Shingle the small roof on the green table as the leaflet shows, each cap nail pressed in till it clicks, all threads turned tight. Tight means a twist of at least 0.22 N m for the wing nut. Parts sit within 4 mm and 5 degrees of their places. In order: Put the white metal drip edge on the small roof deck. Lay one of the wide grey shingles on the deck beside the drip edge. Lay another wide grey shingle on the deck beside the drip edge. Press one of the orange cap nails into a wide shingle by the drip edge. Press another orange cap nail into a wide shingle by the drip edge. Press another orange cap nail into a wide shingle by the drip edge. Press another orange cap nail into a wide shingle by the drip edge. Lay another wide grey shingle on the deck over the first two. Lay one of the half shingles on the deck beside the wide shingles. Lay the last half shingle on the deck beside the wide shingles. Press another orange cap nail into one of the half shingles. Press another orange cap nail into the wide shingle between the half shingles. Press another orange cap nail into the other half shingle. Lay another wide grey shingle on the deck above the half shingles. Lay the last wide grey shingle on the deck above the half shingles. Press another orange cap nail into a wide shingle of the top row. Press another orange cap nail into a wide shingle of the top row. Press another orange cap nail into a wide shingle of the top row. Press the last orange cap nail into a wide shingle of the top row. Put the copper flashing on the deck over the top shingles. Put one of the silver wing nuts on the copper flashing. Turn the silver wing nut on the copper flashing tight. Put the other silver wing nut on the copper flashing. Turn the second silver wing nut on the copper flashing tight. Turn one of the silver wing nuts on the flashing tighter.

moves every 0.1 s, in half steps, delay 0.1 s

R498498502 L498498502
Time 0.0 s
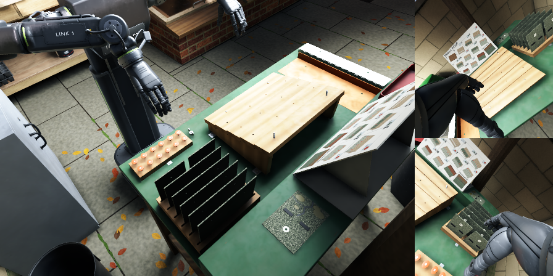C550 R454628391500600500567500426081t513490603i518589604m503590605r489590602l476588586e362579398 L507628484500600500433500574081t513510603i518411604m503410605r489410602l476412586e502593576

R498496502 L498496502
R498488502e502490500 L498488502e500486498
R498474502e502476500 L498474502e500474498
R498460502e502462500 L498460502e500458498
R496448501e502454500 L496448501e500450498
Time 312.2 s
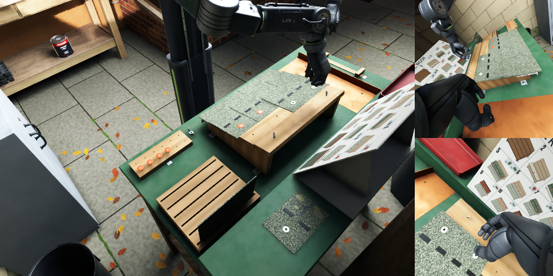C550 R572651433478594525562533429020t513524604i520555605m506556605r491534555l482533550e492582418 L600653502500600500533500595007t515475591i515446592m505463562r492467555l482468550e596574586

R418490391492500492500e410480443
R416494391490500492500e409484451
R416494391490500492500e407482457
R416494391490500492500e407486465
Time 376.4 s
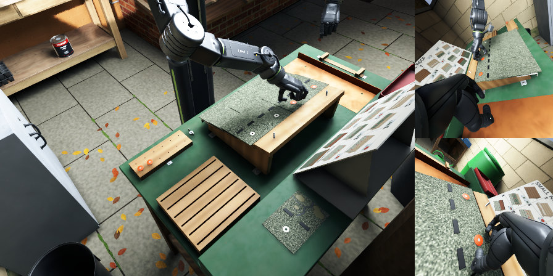C550 R558671431512598486598486484020t514518591i514563591m505536562r492534554l482533549e471593412 L600653502499600500533500595007t514475590i515446592m505464562r491466555l482467550e595576587

R387496462506532499500i500496500l500500501
R374506457506536499500
R370510457506540501500
R368514456506540501500e394498499
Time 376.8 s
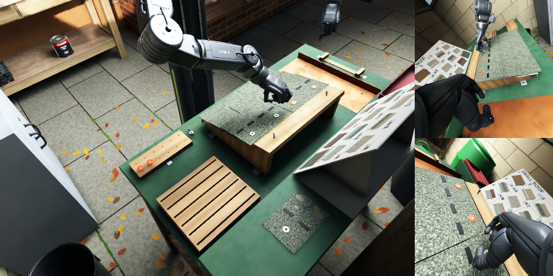C550 R541671425510599487593486467016t514519591i514560591m505536562r492534555l482533550e453594409 L600653502500600500533500595007t514475590i515446592m505464562r491466555l482467550e595576587

R370514457508540502500e397490502
R369514454508538502500e398484506
R369512454506538501500e399484512
R369512454506538501500e402482517
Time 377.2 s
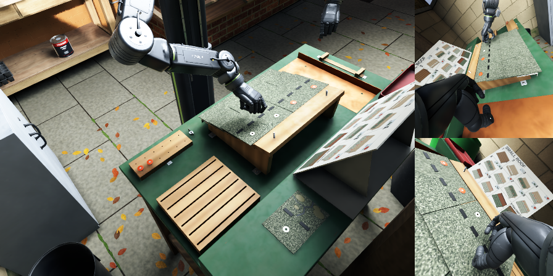C550 R519673418507599489583488446016t514519591i514560591m505536562r492534555l482533550e435592410 L600653502500600500533500595007t514475590i515446592m505464562r491466555l482467550e595576587

R371512455506540501500e407478520
R371512455506540501500e413472522
R370512457506540501500e419468523
R371512455506538501500
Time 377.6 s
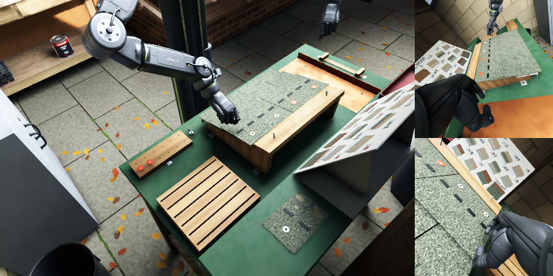C550 R497675410504600491569491428016t514519591i514560591m505536562r492534555l482533550e419587413 L599653502500600500533500595007t514475590i515446592m505464562r491466555l482467550e595576587

R370512457506538501500
R371512455506538501500
R371512455506540501500
R371512455506540501500
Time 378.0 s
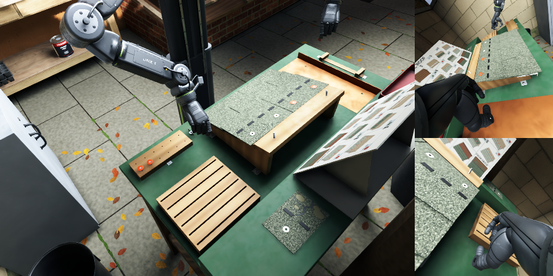C550 R476677402502600495551494414016t514519591i514560591m505536562r492534555l482533550e407581418 L599653502500600500533500595007t514475590i515446592m505464562r491466555l482467550e595576587

R370510457506540501500
R371512455506538501500
R372518457506534501500
R376526458504528501500
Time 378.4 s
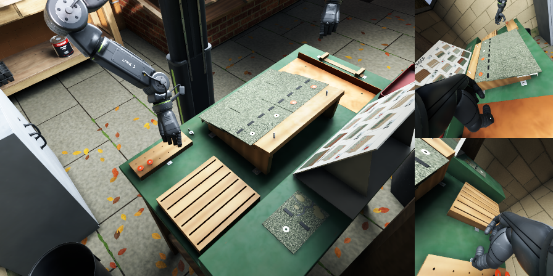C550 R454679394501600498530498405016t514519591i514560591m505536562r492534555l482533550e400576422 L599653502500600500533500595007t514475590i515446592m505464562r491466555l482467550e595576587

R389538463502518500500
R409548469502510500500
R437544480
R463534490
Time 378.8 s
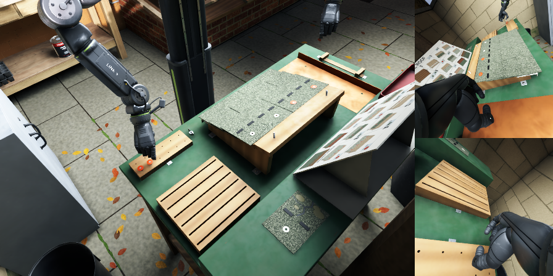C550 R435687387501600500519500402016t514519591i514560591m505536562r492534555l482533550e399576423 L599653501500600500533500595007t514475590i515446592m505464562r491466555l482467550e595576587

R484520496
hold
hold
hold
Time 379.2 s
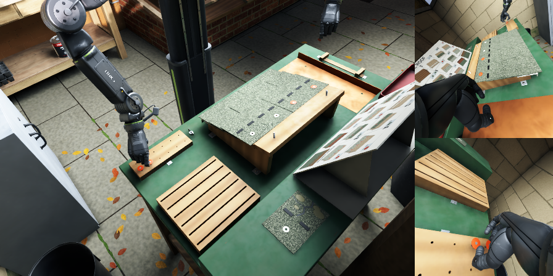C550 R433690387500600500519500402016t514519591i514560591m505536562r492534555l482533550e400578423 L599653501500600500533500595007t514475590i515446592m505464562r491466555l482467550e595576587

hold
hold
R502500502
hold
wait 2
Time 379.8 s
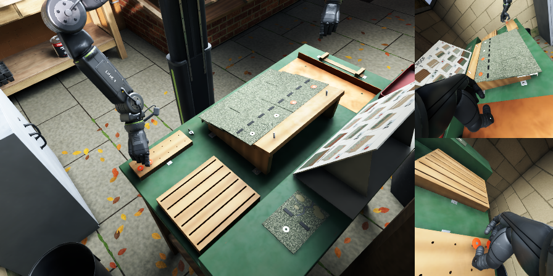C550 R433690387500600500519500402016t514519591i514560591m505536562r492534555l482533550e400578423 L599653501500600500533500595007t514475590i515446592m505464562r491466555l482467550e595576587

R500504502
R499512504e512506490
R499522504e517516489
R500528502
R500524502
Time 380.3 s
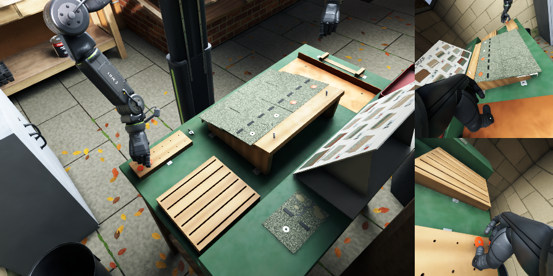C550 R433694387500600500519500402016t514519591i514560591m505536562r492534555l482533550e402580422 L599653501500600500533500595007t514475590i515446592m505464562r491466555l482467550e595576587

R499518504
hold
hold
hold
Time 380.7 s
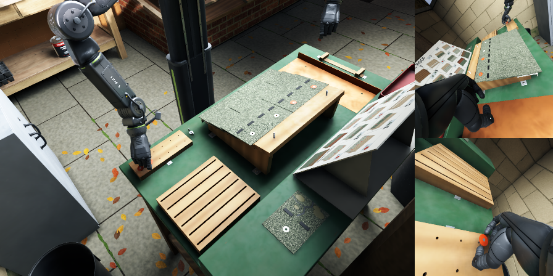C550 R433695387500600500519500402016t514519591i514560591m505536562r492534555l482533550e403582421 L599653501500600500533500595007t514475590i515446592m505464562r491466555l482467550e595576587

Ri500497500
Rt501506500i501495500
Rt500503500
Rt500503500i500495500
Rt500502500i500496500
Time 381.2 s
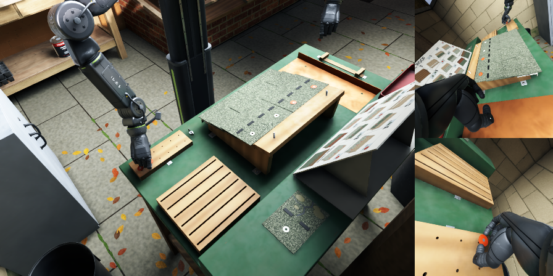C550 R433695387500600500519500402010t514523591i515554592m505536562r492534555l482533550e403582421 L599653501500600500533500595007t514475590i515446592m505464562r491466555l482467550e595576587

Rt500498500i500499500
Rt500501499i500499499m500500498r500500499l500500499
Rm500500497r500500497l500500498
Rt500503499i500497499
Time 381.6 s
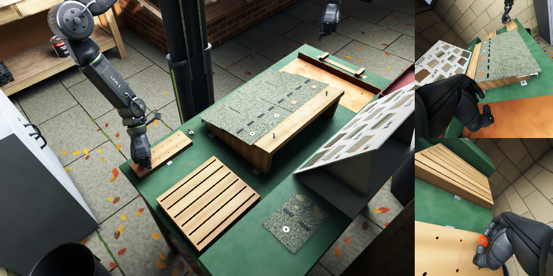C550 R433695387500600500519500402010t514523590i515554591m505536561r492534554l482533549e403582421 L599653501500600500533500595007t514475590i515446592m505464562r491466555l482467550e595576587

Rm500500497l501500498
Rr500500498l501501498
Rt500502499i500497499m500500498
Rr500501498
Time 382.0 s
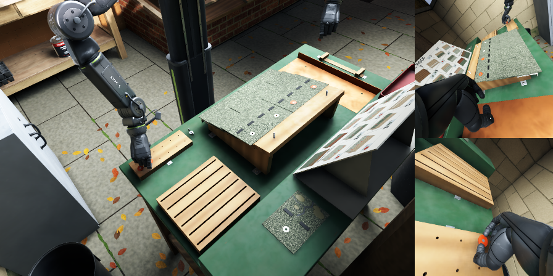C550 R433695387500600500519500402009t514523590i515553591m505536558r492534551l482534546e403582421 L599653502500600500533500595007t514475590i515446592m505464562r491466555l482467550e595576587

Rl500500499
hold
R498500500
R498496500500502500500
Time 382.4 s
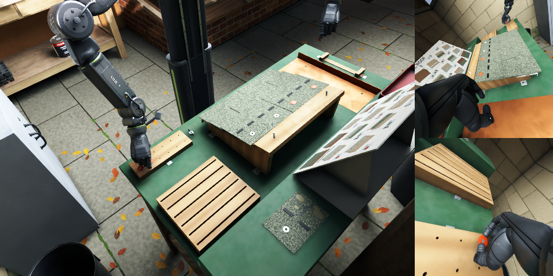C550 R433695387500600500519500402008t514524590i515553591m505536557r492535550l482534545e403582421 L599653502500600500533500595007t514475590i515446592m505464562r491466555l482467550e595576587

R498490500
R500480500
R500466502
R502450502t500502500i500497500m500501499
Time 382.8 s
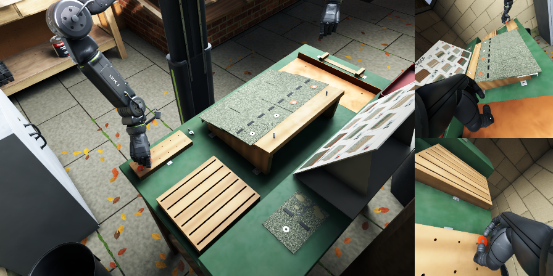C550 R433692387500600500518500402008t514524590i515552591m505536557r492535550l482534545e402580422 L599653501500600500533500595007t514475590i515446592m505464562r491466555l482467550e595576587

R519436508500498500500
R548428515498494500500
R581432524496486499500t501503499i501496499
R606444532496476499500
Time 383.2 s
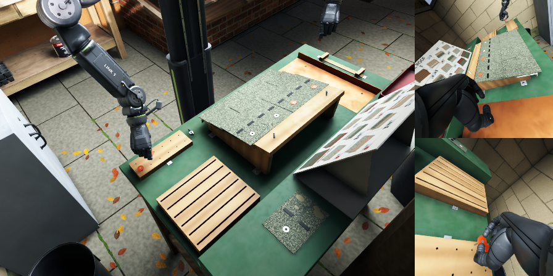C550 R442680390500600499523499403008t515524591i515551592m505537556r492535550l482534545e398573424 L599653502500600500533500595007t514475590i515446592m505464562r491466555l482467550e595576587

R619458537494468499500
R627468539494464499500
R629474539492462498500
R629476539492462498500
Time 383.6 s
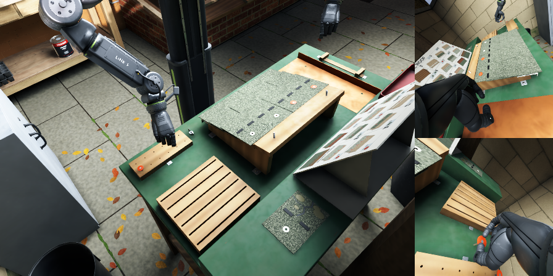C550 R461675395501600496540496408007t515524591i515551592m505537556r492535550l482534545e401576421 L599653501500600500533500595007t514475590i515446592m505464562r491466555l482467550e595577587

R627476539492460498500e548528470
R629476539494460499500e555526467
R629474539495460497500e561526467
R629474539493460496500e565526467
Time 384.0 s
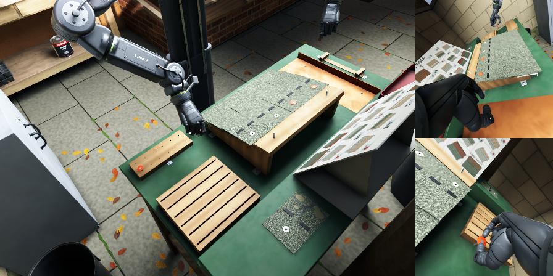C550 R483671401503600492560492420007t515524591i515551592m505537556r492535550l482534545e410581416 L599653501500600500533500595007t514475590i515446592m505464562r491466555l482467550e595576587

R627476539493460496500
R628476541492460498500
R627476539492460498500
R629474539492460498500
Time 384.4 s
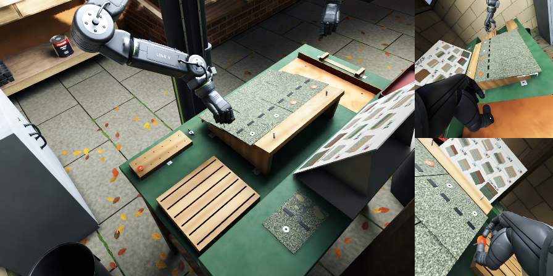C550 R507667408506599488579488439007t515524591i515551592m505537556r492535550l482534545e422585411 L599653502500600500533500595007t514475590i515446592m505464562r491466555l482467550e595576587

R627474539492460498500e596514474
R627474539494462499500e602506476
R625478538494462499500e605502480
R619486535495466497500e603504488
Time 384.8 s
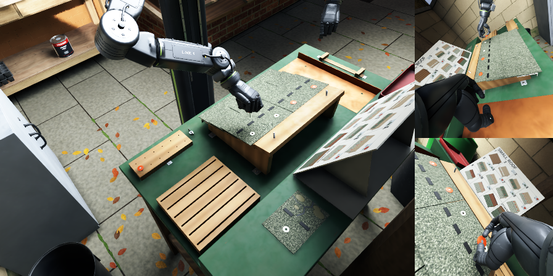C550 R527663414509599486589486457007t515524591i515551592m505537556r492535550l482534545e439587407 L600653502500600500533500595007t514475590i515446592m505464562r491466555l482467550e595576587

R605498528495474497500
R582512520497482497500
R555520512
R529522507
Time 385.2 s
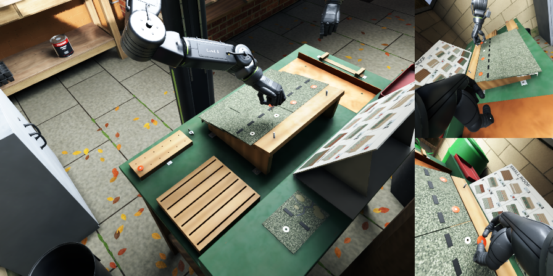C550 R543665418512598485594484469007t515524591i515551592m505537556r492535550l482534545e453589407 L600653502500600500533500595007t514475590i515446592m505464562r491466555l482467550e595576587

R512516501
hold
hold
hold
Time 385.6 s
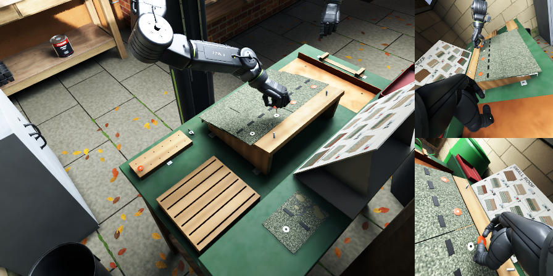C550 R545667418512598485594484469007t515524591i515551592m505537556r492535550l482534545e455591408 L600653502500600500533500595007t514475590i515446592m505464562r491466555l482467550e595576587

hold
R496498501
R496500501498500500500
R497500503498500502500
R499504504495500503500
R499506504
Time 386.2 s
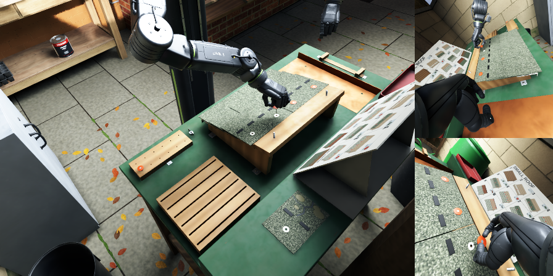C550 R544667418512598484594484469007t515524591i515551592m505537556r492535550l482534545e455591408 L600653502500600500533500595007t514475590i515446592m505464562r491466555l482467550e595576587

R500510502
R498510500498500502500
R498510500
R498510498
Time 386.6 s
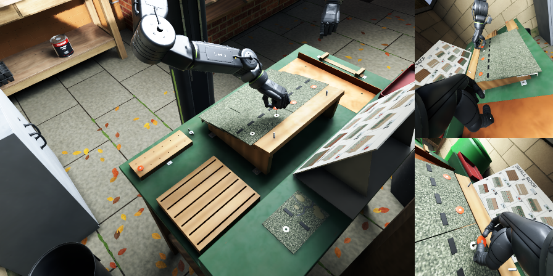C550 R545669418510598483594485469007t515524591i515551592m505537556r492535550l482534545e456592409 L600653502500600500533500595007t514475590i515446592m505464562r491466555l482467550e595576587

R498510498
R500508500
R498506500
R498506500
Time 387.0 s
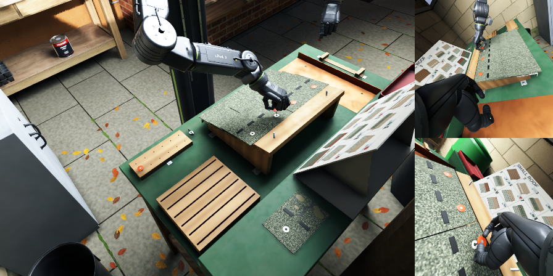C550 R545671418510598482594485469007t515524591i515551592m505537556r492535550l482534545e457593409 L600653502500600500533500595007t514475590i515446592m505464562r491466555l482467550e595576587

hold
hold
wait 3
R496500501
hold
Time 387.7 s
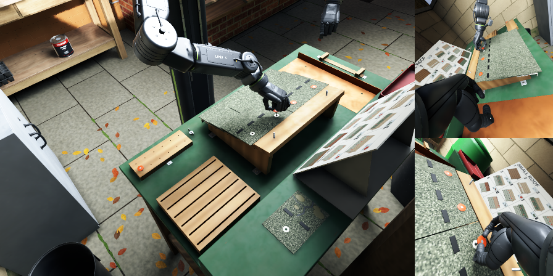C550 R545671418510598482594485469007t515524591i515551592m505537556r492535550l482534545e457594409 L600653502500600500533500595007t514475590i515446592m505464562r491466555l482467550e595576587

hold
R496508499502498498500t500505498i500496498
R497518497
R497526495505498497500m500499501
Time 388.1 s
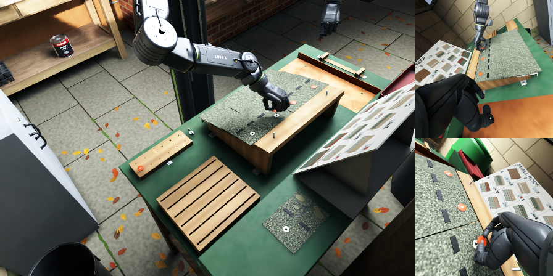C550 R545672418511598483594484470007t515524591i515550591m505537556r492535550l482534545e456594410 L600653502500600500533500595007t514475590i515446592m505464562r491466555l482467550e595576587

R499532496505500497500l500500501e506516508
R501534494r500500501e508516508
R499534496502500498500m500500501e508516508
R499530496
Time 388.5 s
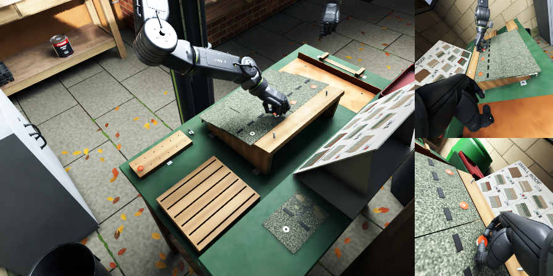C550 R545676417513598485594483470006t514525590i515552590m505536557r492535551l482534546e457596410 L599653502500600500533500595007t514475590i515446592m505464562r491466555l482467550e595576587

R499522496
R497516497m500500501l500500501
Rr500500501
hold
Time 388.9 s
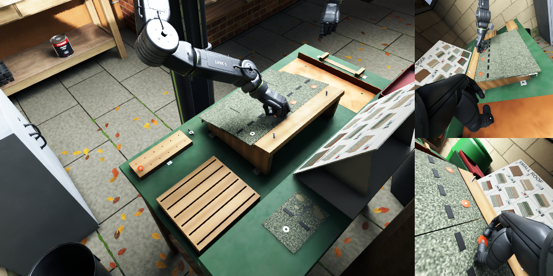C550 R546677417513598485594483470006t514526589i515552590m505536558r492535551l482534547e458597411 L599653502500600500533500595007t514475590i515446592m505464562r491466555l482467550e595577587

hold
R497508497t501502500i501496500m500500501
R494502499t500498501i500502501m500500502r500500501l500500501
R494498499t500494501i499508501m500500503r499500502
Rt499491502i498511501m500500503l500500501
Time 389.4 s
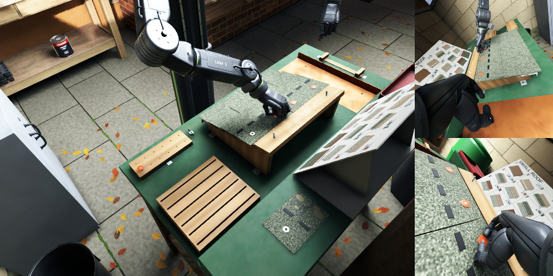C550 R546677417513598486594484470006t514526589i515553590m505536560r492535553l482534548e457596410 L600653502499600500533500595007t514475590i515446592m505464562r491466555l482467550e595577587

R496496501t499489502i498512501r500500502l500500501
R493496503t499488502i498510501
R491492502t499488501i499508502
R487484503t499487500r500499501
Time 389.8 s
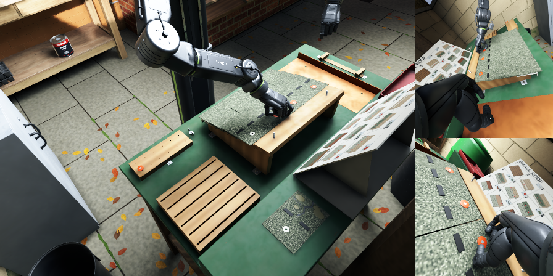C550 R545676417512598486594484470025t514514591i513566592m505536562r492535555l482534549e457596410 L600653502500600500533500594007t514475590i515446592m505464562r491466555l482467550e595576587

R481472502500502498500t500496499i500501500l501499501
R468464497502508500500t500507498i501493498m500500499r500500499l501499500
R439470488504516501500t500503500i500498500m499500500r499500500l501499501
R411482478504524501500t500504500i500495500r499500500e424482493
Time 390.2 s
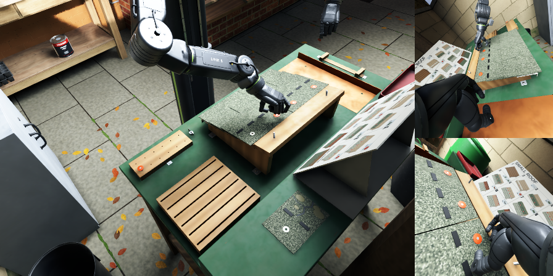C550 R540671417512598486593484466021t513516590i514563591m505536562r492534555l482533549e452593409 L600653502499600500533500595007t514475590i515446592m505464562r491466555l482467550e595576587

R386496468506530501500i500496501m500500501r500500501l500500501e408484500
R373506461506534501500e400486506
R369512460508536502500t500502500i500498500e401486513
R370514458506536501500i500498499e404482515
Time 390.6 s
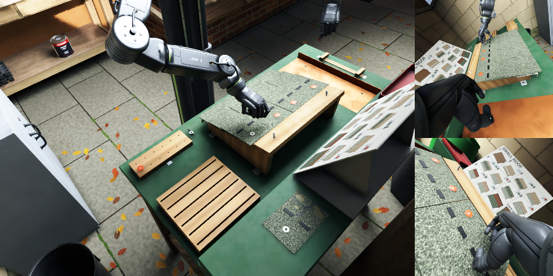C550 R521671411509599487585486449018t513517590i514559592m505536563r492534556l482533550e435591409 L599653502500600500533500595007t514475590i515446592m505464562r491466555l482467550e595576587

R370512458508536502500t501507499i502492497m500500498r500500498l500500499e410478519
R369514460506536501500t501501500i500501500m500500499r500500499l500500499e413474522
R369512460508536502500t501501500i500502501m500501500l501500500
R369514460506536501500m500500501r500500501l500500501
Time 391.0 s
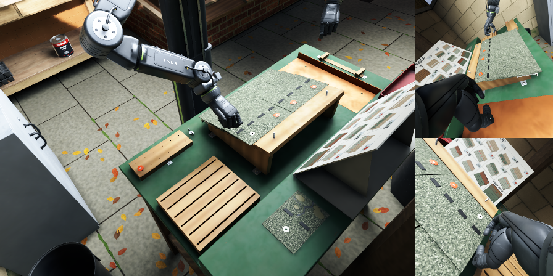C550 R499674404506599490572489431014t514520590i515558591m505537562r492534555l482533549e420587413 L600653502500600500533500595007t514475590i515446592m505464562r491466555l482467550e595576587

R369512460506536501500
R370512458506536501500
R370512458508536502500
R369514460508536502500
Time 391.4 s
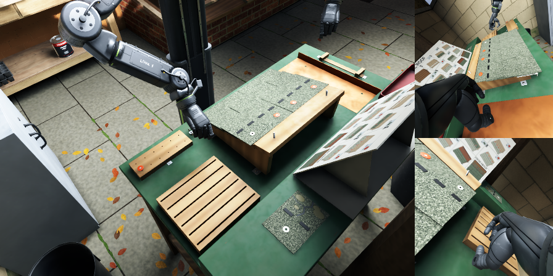C550 R474676396503600494554493416015t514520590i514559592m505536562r492534556l482533550e408581418 L599653502500600500533500595007t514475590i515446592m505464562r491466555l482467550e595576587

R369514460508536502500
R369512460506538501500
R370512458505536503500
R369512460505536503500
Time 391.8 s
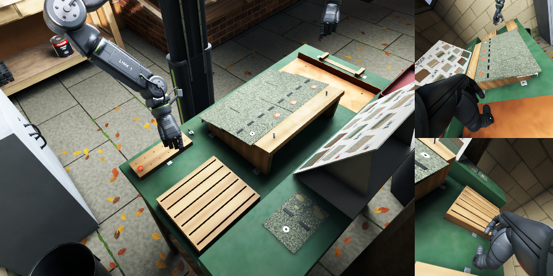C550 R452678389501600497535497406015t514520590i514559592m505536562r492534556l482533550e400576422 L599653501500600500533500595007t514475590i515446592m505464562r491466555l482467550e595576587

R369520460505532503500
R375526462504526501500
R391540467504518501500
R408548473
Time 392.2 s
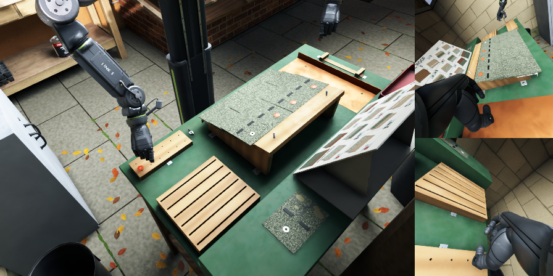C550 R434683383501600500521500402015t514520590i514559592m505536562r492534556l482533550e397574425 L599653501500600500533500595007t514475590i515446592m505464562r491466555l482467550e595576587

R436544484
R463534492
R482520496
hold
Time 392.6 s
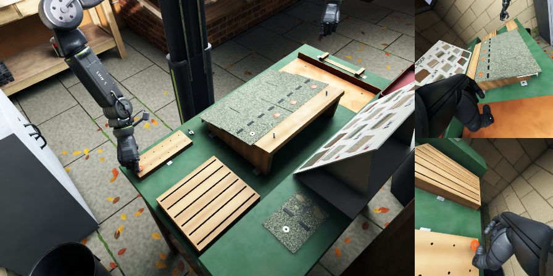C550 R426689380501600501520501402015t514520590i514559592m505536562r492534556l482533550e399577424 L599653501500600500533500595007t514475590i515446592m505464562r491466555l482467550e595576587

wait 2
R500498502
hold
R502498502
hold
R502498502
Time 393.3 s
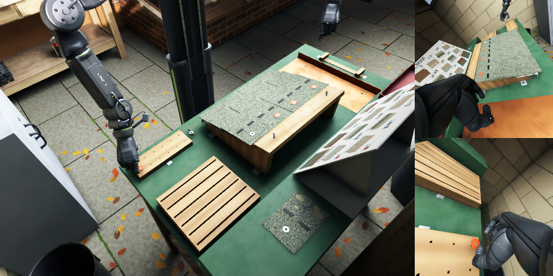C550 R425690380500600500520500402015t514520590i514559592m505536562r492534556l482533550e399578424 L599653501500600500533500595007t514475590i515446592m505464562r491466555l482467550e595576587

hold
hold
hold
R500504502e508502494
R499512504498502500500
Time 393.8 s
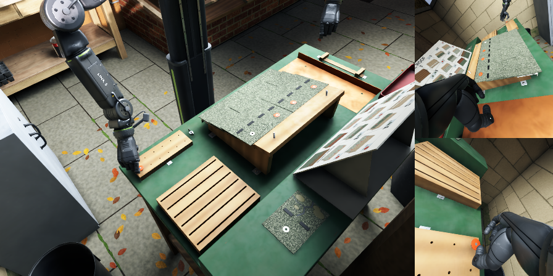C550 R426690380500600500520500402015t514520590i514559592m505536562r492534556l482533550e399578424 L599653501500600500533500595007t514475590i515446592m505464562r491466555l482467550e595576587

R501520504
R501526506
R501524504
R499518504
